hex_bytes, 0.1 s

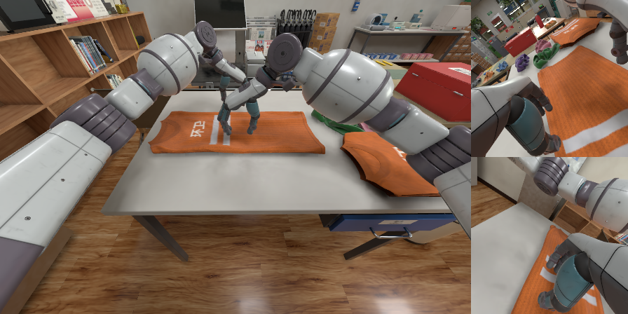R 13 329 455, 0 100 0, -100 0 4, 54, tips 21 21 153, 30 95 155, 6 95 155. L -4 331 671, 0 100 -1, -100 0 -7, 54, tips 21 -21 153, 30 -95 155, 6 -96 154. Base. Head 0 46. Camera 1218, 0 72 70, 100 0 0

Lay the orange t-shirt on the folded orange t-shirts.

7FA80E86A8007F37D18BF8008008008008008008008008008027E48678007FF8408B9800800800800800800800800800800800800800800
